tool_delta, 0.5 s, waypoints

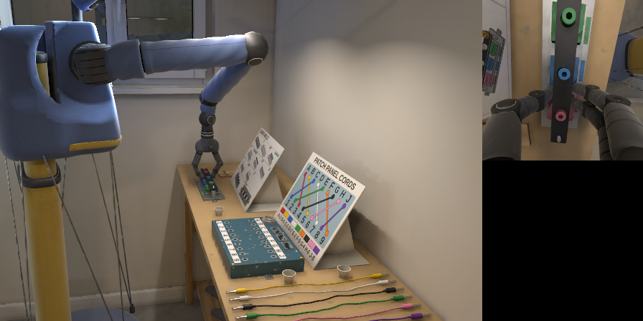R -147 647 2050, 0 100 -1, -97 -1 -24, 33, tips 0 -30 177, 15 26 178, -15 25 177. Base. Camera 1566, 1 27 96, 100 -2 0

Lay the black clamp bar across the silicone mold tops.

R500501492500500500502t500500500i500502500m500503501
